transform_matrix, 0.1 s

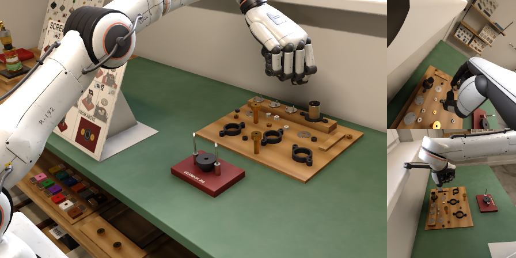R 792 -84 139, 3 -2 -100, -10 -99 1, 6, tips 24 47 155, 25 87 156, 9 62 105, -14 57 94, -31 55 85. Base. Camera -20 -633 566, 58 65 -49, 71 -70 -8
matrix: 0.994 -0.103 0.029 0.792 -0.102 -0.995 -0.018 -0.084 0.031 0.014 -0.999 0.139; gripper: 0.006; thumb: 0.024 0.047 0.155; index: 0.025 0.087 0.156; middle: 0.009 0.062 0.105; ring: -0.014 0.057 0.094; little: -0.031 0.055 0.085
base: 0.000 0.000 0.000

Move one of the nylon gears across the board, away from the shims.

matrix: 0.984 -0.180 -0.008 0.792 -0.180 -0.984 -0.014 -0.081 -0.005 0.015 -1.000 0.131; index: 0.025 0.087 0.157; little: -0.030 0.055 0.085
